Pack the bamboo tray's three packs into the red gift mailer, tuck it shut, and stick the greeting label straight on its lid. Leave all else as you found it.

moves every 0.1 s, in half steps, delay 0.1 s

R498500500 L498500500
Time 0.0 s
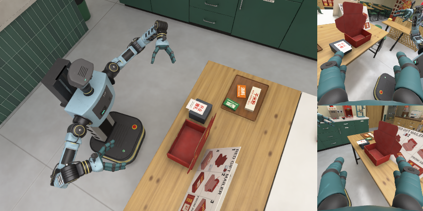C560 R422750323580538546551498414112t519434631i519566631m481566631r481434631e333791305 L479758470502540408403478489112t519566631i519434631m481434631r481566631e428792538

R498498500 L498496500
R498492500e500492500 L498490500e502492500
R498482500e500484500 L498482500e500484500
R496472501e500474500 L498474500e498472500
R496462501e500464500 L498464500e498464500
R498454500e500456500 L498454500e500454500
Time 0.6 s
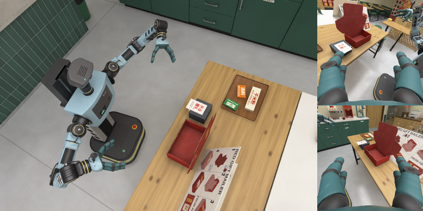C560 R422748323580538546551498414112t519434631i519566631m481566631r481434631e333788305 L479755470502540408403478489112t519566631i519434631m481434631r481566631e428789537

R498446500e498446500 L498446500e503450497
R498438500e496436501 L498438502e507446494
R498434500e494430501 L498434502e509444492
R498436500e496434501 L496436501e507444494
R498440500e498438500 L496440501e503444497
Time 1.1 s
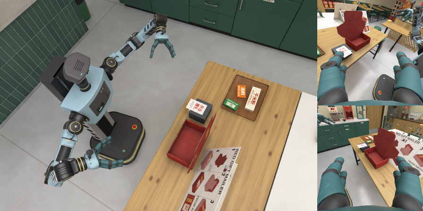C560 R422736323580539546551498414112t519434631i519566631m481566631r481434631e332776305 L479743470502540408403479489112t519566631i519434631m481434631r481566631e429778537

R498444502e500444500 L498444500e500444500
R498444502e500446500 L498446500e500444500
R498442502e500442500 L498442500e502444498
R498442500e500442500 L498442500e502444498
R498442500e500442500 L498442500e502444498
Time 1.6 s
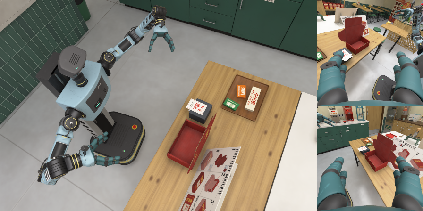C560 R422723323580539546551498414112t519434631i519566631m481566631r481434631e332762305 L479731470502540408403478489112t519566631i519434631m481434631r481566631e430766537

R498442500e500444500 L498442500e502444500
R496446501e500446500 L498446500e500448500
R496452501e500454500 L498452500e500452500
R496454501e500456500 L496454501e500456500
R498454500e500456500 L496454501e502456500
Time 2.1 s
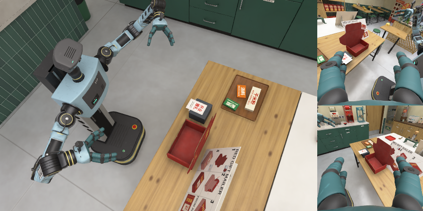C560 R422711323580539546551498414112t519434631i519566631m481566631r481434631e332750305 L479719470502540408403478489112t519566631i519434631m481434631r481566631e430754536

R498456500e500458500 L498456500e502456498
R498456500e502458500 L498456500e500456500
R498456500e502456500 L498454500e500454500
R498454500e500454500 L496454501e500454500
R496454501e500456500 L497454503e500454500
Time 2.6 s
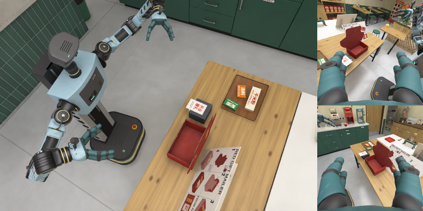C560 R422701323580539546551498414112t519434631i519566631m481566631r481434631e332741305 L479709470502540408403478489112t519566631i519434631m481434631r481566631e430744537

R496454501e502456500 L497454503e500456500
R496452501e500454500 L498452500e502456498
R498452500e500452500 L498450500e502452500
R498454500e500454500 L498454500e500454500
R498458500e502460500 L498458500e500458500
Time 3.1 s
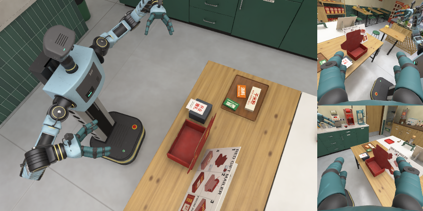C560 R422691323580539546551498414112t519434631i519566631m481566631r481434631e332730305 L479699470502540408403478489112t519566631i519434631m481434631r481566631e430734536

R497458503e500460500 L498458500e502460498
R497456503e500458500 L498456500e500458500
R496454501e500456500 L496454501e500456500
R496456501e502458500 L496456501e500458500
R498458500e500460500 L496458501e502460498
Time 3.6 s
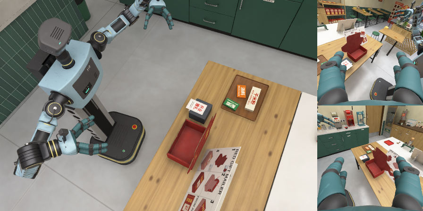C560 R422681323580539546551498414112t519434631i519566631m481566631r481434631e332721305 L479689470502540408403478489112t519566631i519434631m481434631r481566631e429724537

R498460500e502460500 L498458500e498458500
R498462500e506466499 L498462500e495456503
R496468501e508474498 L498468502e491458506
R496476501e506482499 L497476503e495468503
hold
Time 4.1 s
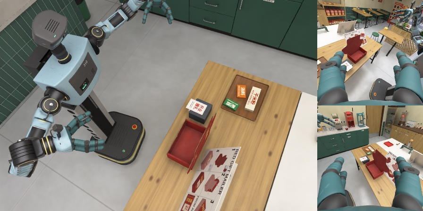C560 R422673323580538546551498414112t519434631i519566631m481566631r481434631e333713305 L479680470501540408403478489112t519566631i519434631m481434631r481566631e429714537

hold
hold
hold
hold
B502502499
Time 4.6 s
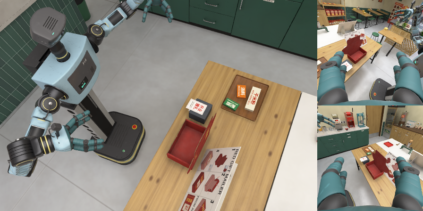C560 R422671323580538546551498414112t519434631i519566631m481566631r481434631e333712305 L479679470501540408403478489112t519566631i519434631m481434631r481566631e428712538

B508506496
B515511492
B523516488
B530522484
L507502503 B536527481
